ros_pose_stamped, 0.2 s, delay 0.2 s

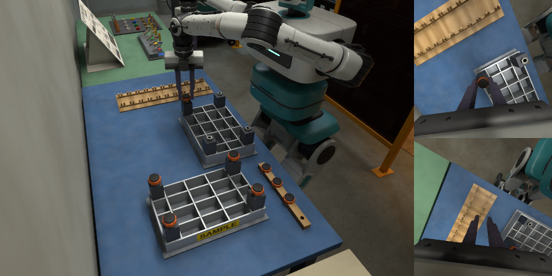R 288 -321 194, 1 1 -100, -20 98 1, 24. L 403 -134 121, 0 0 -100, -89 46 0, 32. Base. Camera 777 705 687, -37 -67 -64, -87 48 0
right_pose: {position: {x: 0.2877, y: -0.3207, z: 0.1944}, orientation: {x: -0.103, y: 0.995, z: 0.003, w: 0.004}}
right_gripper: {position: 0.0238}
left_pose: {position: {x: 0.4026, y: -0.1337, z: 0.1213}, orientation: {x: -0.520, y: 0.854, z: -0.001, w: 0.000}}
left_gripper: {position: 0.0324}
base: {forward: 0.0000, left: 0.0000, turn_left: 0.000}

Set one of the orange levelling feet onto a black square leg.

right_pose: {position: {x: 0.2879, y: -0.3212, z: 0.1938}, orientation: {x: -0.103, y: 0.995, z: 0.003, w: 0.003}}
left_pose: {position: {x: 0.4023, y: -0.1330, z: 0.1182}, orientation: {x: -0.380, y: 0.925, z: -0.002, w: 0.001}}
left_gripper: {position: 0.0003}
base: {forward: -0.0001, left: 0.0000, turn_left: 0.000}
